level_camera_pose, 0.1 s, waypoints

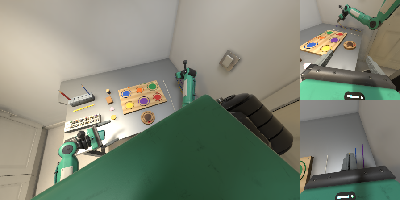R 256 659 722, -21 68 71, 94 -5 33, 2. L -225 601 175, 78 32 53, 52 12 -84, 110. Base. Camera 1545, 0 84 55, 100 0 0
R564665431479568571594495533002 L444650294578532553552512416110 B500500500

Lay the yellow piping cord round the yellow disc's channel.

R564650426471564571588488546003
